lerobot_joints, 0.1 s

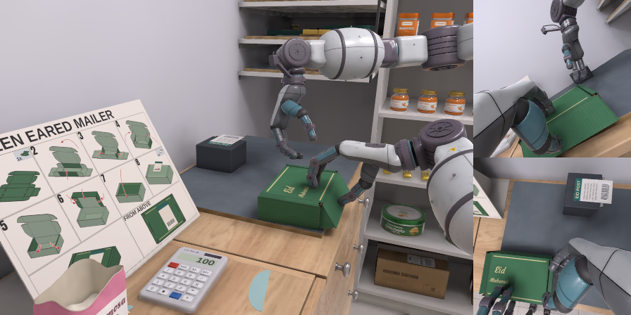R joints 88 35 -74 75 93 -87 61, 733 -116 131, -68 44 -59, 60 -12 -79, 51, tips 22 22 153, 30 94 155, 6 94 155. L joints 44 29 -61 122 -26 -81 69, 625 12 72, 51 4 -86, -86 -5 -51, 53, tips 22 -21 154, 30 -94 155, 6 -95 155. Torso joints 511. Base. Camera 466 859 422, 40 -86 -31, -90 -43 1
{"right_j1.pos": 88.1, "right_j2.pos": 35.3, "right_j3.pos": -74.4, "right_j4.pos": 74.7, "right_j5.pos": 92.5, "right_j6.pos": -87.4, "right_j7.pos": 60.7, "right_grip.pos": 43, "right_thumb_x.pos": 21.5, "right_thumb_y.pos": 22.3, "right_thumb_z.pos": 153.0, "right_index_x.pos": 30.0, "right_index_y.pos": 93.8, "right_index_z.pos": 154.5, "right_middle_x.pos": 5.7, "right_middle_y.pos": 93.9, "right_middle_z.pos": 154.5, "left_j1.pos": 43.5, "left_j2.pos": 29.4, "left_j3.pos": -61.1, "left_j4.pos": 121.9, "left_j5.pos": -26.5, "left_j6.pos": -81.2, "left_j7.pos": 69.0, "left_grip.pos": 45, "left_thumb_x.pos": 21.5, "left_thumb_y.pos": -21.3, "left_thumb_z.pos": 153.6, "left_index_x.pos": 29.7, "left_index_y.pos": -94.5, "left_index_z.pos": 154.6, "left_middle_x.pos": 5.5, "left_middle_y.pos": -95.2, "left_middle_z.pos": 155.0, "t1.pos": 511.4, "forward.pos": 0.0, "left.pos": 0.0, "turn_left.pos": 0.0}

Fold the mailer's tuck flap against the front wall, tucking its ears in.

{"right_j1.pos": 87.1, "right_j2.pos": 35.4, "right_j3.pos": -72.8, "right_j4.pos": 75.4, "right_j5.pos": 91.6, "right_j6.pos": -83.5, "right_j7.pos": 53.1, "right_grip.pos": 43, "right_thumb_x.pos": 21.6, "right_thumb_y.pos": 22.5, "right_thumb_z.pos": 153.1, "right_index_x.pos": 29.7, "right_index_y.pos": 94.1, "right_index_z.pos": 154.4, "right_middle_x.pos": 5.7, "right_middle_y.pos": 93.6, "right_middle_z.pos": 154.1, "left_j1.pos": 43.0, "left_j2.pos": 29.6, "left_j3.pos": -61.6, "left_j4.pos": 121.0, "left_j5.pos": -28.5, "left_j6.pos": -79.9, "left_j7.pos": 70.1, "left_grip.pos": 42, "left_thumb_x.pos": 23.1, "left_thumb_y.pos": -21.2, "left_thumb_z.pos": 153.4, "left_index_x.pos": 29.7, "left_index_y.pos": -94.3, "left_index_z.pos": 154.6, "left_middle_x.pos": 6.2, "left_middle_y.pos": -88.6, "left_middle_z.pos": 153.6, "t1.pos": 510.9, "forward.pos": 0.0, "left.pos": 0.0, "turn_left.pos": 0.0}
